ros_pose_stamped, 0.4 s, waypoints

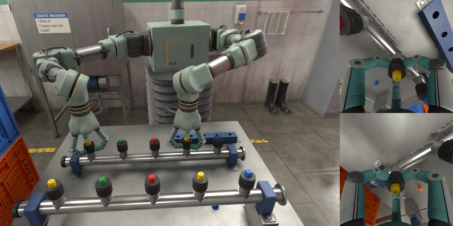R 464 -414 85, 0 0 -100, 95 32 0, 29, tips 0 -24 132, 19 11 132, -19 10 132. L 515 -88 86, 0 0 -100, -94 34 0, 29, tips 0 24 132, 18 -12 132, -19 -11 132. Base. Camera 1083 -260 549, -86 17 -49, 21 98 -1
right_pose: {position: {x: 0.4645, y: -0.4136, z: 0.0855}, orientation: {x: -0.584, y: -0.812, z: 0.002, w: 0.000}}
right_gripper: {position: 0.0286}
right_thumb: {thumb_x: 0.0000, thumb_y: -0.0237, thumb_z: 0.1319}
right_index: {index_x: 0.0191, index_y: 0.0107, index_z: 0.1316}
right_middle: {middle_x: -0.0185, middle_y: 0.0104, middle_z: 0.1322}
left_pose: {position: {x: 0.5146, y: -0.0882, z: 0.0862}, orientation: {x: 0.576, y: -0.817, z: 0.001, w: 0.001}}
left_gripper: {position: 0.0287}
left_thumb: {thumb_x: 0.0000, thumb_y: 0.0240, thumb_z: 0.1319}
left_index: {index_x: 0.0181, index_y: -0.0115, index_z: 0.1318}
left_middle: {middle_x: -0.0188, middle_y: -0.0108, middle_z: 0.1319}
base: {forward: 0.0000, left: 0.0000, turn_left: 0.000}

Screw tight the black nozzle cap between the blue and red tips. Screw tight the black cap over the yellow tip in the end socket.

right_pose: {position: {x: 0.4637, y: -0.4135, z: 0.0858}, orientation: {x: -0.590, y: -0.808, z: 0.002, w: 0.000}}
right_gripper: {position: 0.0320}
right_thumb: {thumb_x: 0.0000, thumb_y: -0.0259, thumb_z: 0.1322}
right_index: {index_x: 0.0213, index_y: 0.0117, index_z: 0.1318}
right_middle: {middle_x: -0.0209, middle_y: 0.0116, middle_z: 0.1323}
left_pose: {position: {x: 0.5143, y: -0.0884, z: 0.0868}, orientation: {x: 0.571, y: -0.821, z: 0.001, w: 0.001}}
left_gripper: {position: 0.0321}
left_thumb: {thumb_x: 0.0000, thumb_y: 0.0262, thumb_z: 0.1321}
left_index: {index_x: 0.0201, index_y: -0.0128, index_z: 0.1320}
left_middle: {middle_x: -0.0210, middle_y: -0.0120, middle_z: 0.1323}
base: {forward: 0.0000, left: 0.0001, turn_left: 0.000}
